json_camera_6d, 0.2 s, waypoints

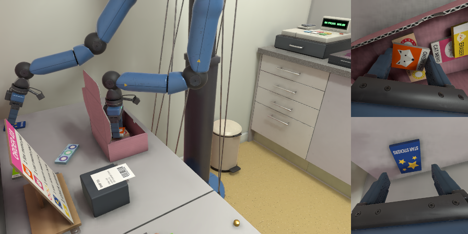R -734 -2 1197, -40 88 26, 40 42 -81, 86. L -246 56 1131, 0 88 47, 2 47 -88, 66. Base. Camera 608, 0 -89 -46
{"right": {"position": [-0.734, -0.002, 1.197], "rotation": [0.824, 0.219, 0.522, 0.403, 0.421, -0.813], "gripper": 0.086}, "left": {"position": [-0.246, 0.056, 1.131], "rotation": [1.000, -0.008, 0.020, 0.022, 0.469, -0.883], "gripper": 0.066}, "base": [0.000, 0.000, 0.000]}

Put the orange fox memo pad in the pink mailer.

{"right": {"position": [-0.736, 0.004, 1.201], "rotation": [0.822, 0.223, 0.525, 0.402, 0.425, -0.811], "gripper": 0.086}, "left": {"position": [-0.246, 0.058, 1.132], "rotation": [1.000, -0.006, 0.021, 0.022, 0.468, -0.883], "gripper": 0.060}, "base": [0.000, 0.000, 0.000]}
